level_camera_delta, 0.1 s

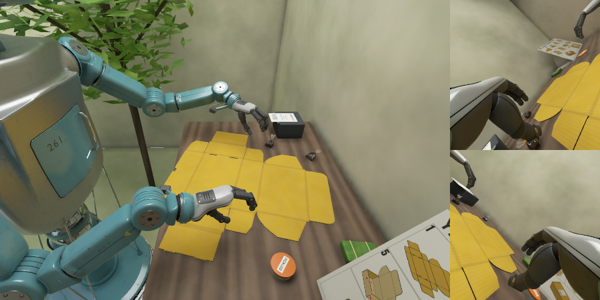R 37 468 359, 57 81 15, 78 -59 21, 57, tips 15 10 124, 21 82 126, 4 82 125. L 129 468 749, 45 80 -39, -61 59 53, 57, tips 15 -10 124, 21 -82 126, 4 -82 125. Base. Camera 562, 1 60 80, 100 -1 0

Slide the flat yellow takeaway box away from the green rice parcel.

R501516500500500499496t500507500i500497500m500499500 L501516498500500500496t500493500i500503500m500501500 B500500500
